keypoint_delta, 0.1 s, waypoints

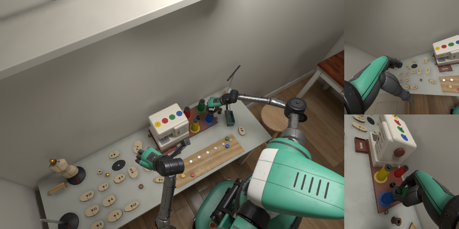R 216 1326 746, 0 100 1, -97 0 25, 7, tips 15 33 124, 16 64 125, 7 45 63, -10 43 56, -22 42 51. L -101 890 270, 0 100 0, 79 0 -61, 96, tips 15 12 123, 21 -106 124, 4 -106 125, -13 -107 122, -28 -104 102. Base. Camera 1507, -3 88 48, 100 4 0

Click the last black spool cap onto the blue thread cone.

R504517511493500502506500499t504534484i505468484m500500501r500500500l500499501 L500500500499500501499501501 B500499500
